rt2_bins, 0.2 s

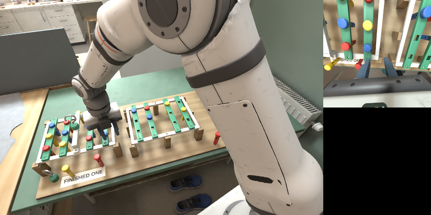R 526 219 135, -3 0 -100, -7 -100 0, 36. Base. Camera 104 221 632, 63 -33 -70, -49 -87 -3

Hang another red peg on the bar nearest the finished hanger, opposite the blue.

0 113 161 121 127 124 107 171 128 128 128
